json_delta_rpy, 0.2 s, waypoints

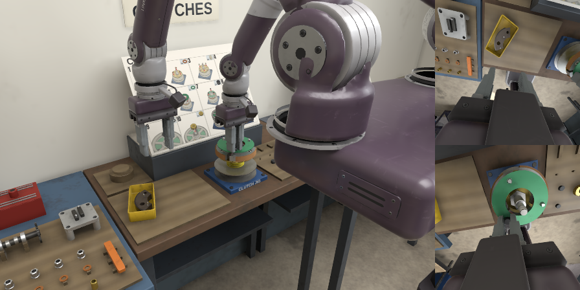R 438 34 129, 0 -1 -100, 0 -100 1, 14. L 439 263 195, -1 1 -100, 0 -100 -1, 52. Base. Camera -197 532 532, 74 -51 -44, -57 -82 -1

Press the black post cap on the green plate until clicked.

{"right": {"rotation": {"roll": 0.5, "pitch": 0.1, "yaw": -0.5}, "grip": 0.30}, "left": {"position": {"x": 0.1, "y": 0.1, "z": -0.1}}, "base": {"forward": 0.3, "left": 0.3, "turn_left": 0.1}}
